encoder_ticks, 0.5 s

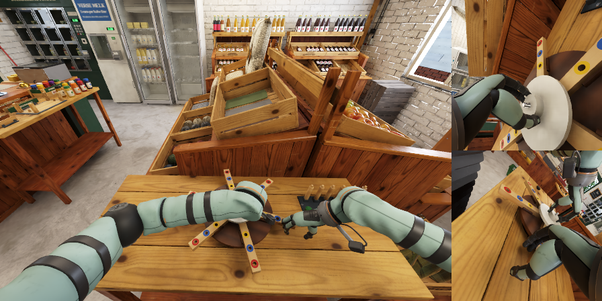R joints 27 68 -34 119 103 -67 -12, 389 -218 890, 0 0 -100, 31 95 0, 42, tips 13 12 105, 17 67 106, 4 67 105. L joints 66 15 -64 97 60 -123 108, 480 -38 917, 10 22 -97, -98 17 -6, 30, tips 9 -16 104, 19 -60 105, 3 -58 106. Torso joints 270. Base. Head 1 32. Camera 134 -1 1411, 79 1 -61, 1 -100 0
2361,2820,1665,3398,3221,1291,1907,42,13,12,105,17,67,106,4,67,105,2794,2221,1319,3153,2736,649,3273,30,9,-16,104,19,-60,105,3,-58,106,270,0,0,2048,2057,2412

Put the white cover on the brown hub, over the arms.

2360,2820,1665,3398,3221,1291,1907,42,13,12,105,17,67,106,4,66,105,2791,2222,1316,3153,2731,652,3273,30,9,-15,104,19,-61,105,3,-59,106,270,0,0,2048,2057,2412
